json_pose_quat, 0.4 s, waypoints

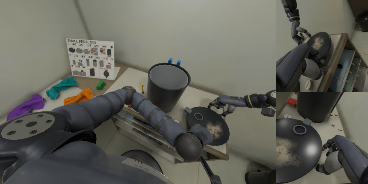R 531 -273 62, -18 8 -98, 39 92 0, 28, tips 14 17 125, 15 77 125, 6 44 74, -10 40 66, -22 39 60. L 326 -181 58, 18 -8 -98, -71 68 -18, 5, tips 15 -31 124, 16 -57 124, 6 -44 74, -10 -40 66, -22 -39 59. Base. Camera 120 31 546, 58 26 -77, 41 -91 0
{"right": {"position": [0.531, -0.273, 0.062], "rotation": [0.099, -0.200, -0.975, -0.021], "gripper": 0.028, "thumb": [0.014, 0.017, 0.125], "index": [0.015, 0.077, 0.125], "middle": [0.006, 0.044, 0.074], "ring": [-0.010, 0.040, 0.066], "little": [-0.022, 0.039, 0.060]}, "left": {"position": [0.326, -0.181, 0.058], "rotation": [0.069, -0.396, 0.913, -0.071], "gripper": 0.005, "thumb": [0.015, -0.031, 0.124], "index": [0.016, -0.057, 0.124], "middle": [0.006, -0.044, 0.074], "ring": [-0.010, -0.040, 0.066], "little": [-0.022, -0.039, 0.059]}, "base": [0.000, 0.000, 0.000]}

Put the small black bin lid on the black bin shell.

{"right": {"position": [0.522, -0.278, 0.106], "rotation": [0.104, -0.237, -0.965, -0.027], "gripper": 0.027, "thumb": [0.020, 0.017, 0.125], "index": [0.017, 0.075, 0.125], "ring": [-0.010, 0.041, 0.066], "little": [-0.021, 0.039, 0.059]}, "left": {"position": [0.335, -0.173, 0.104], "rotation": [0.067, -0.358, 0.928, -0.077], "gripper": 0.018, "index": [0.012, -0.084, 0.127]}}
